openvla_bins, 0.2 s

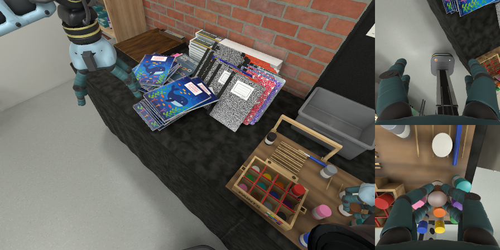R 538 266 577, 0 63 78, 75 52 -42, 11, tips 20 -14 130, 19 14 130, -19 14 130, -19 -14 130. L -192 -82 443, 0 63 77, 98 -17 14, 112, tips 19 66 131, 19 -66 131, -19 -66 131, -19 66 131. Base. Camera 718, 0 -63 -78

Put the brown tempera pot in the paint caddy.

97 115 122 128 128 128 0 128 128 128 128 127 128 128 128 128 128 129 127 128 128 128 128 128 128 255 128 128 128 128 128 128 128 128 128 128 128 128 128 128 128
